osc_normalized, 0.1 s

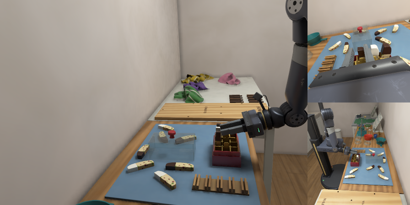R 437 -212 120, 96 13 -26, 16 -98 10, 30. Base. Camera 360 604 463, 37 -89 -27, -93 -36 -8

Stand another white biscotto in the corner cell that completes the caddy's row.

[0.028, 0.037, 0.070, -0.173, -0.052, 0.132, 0.46, 0.000, 0.000, 0.000]
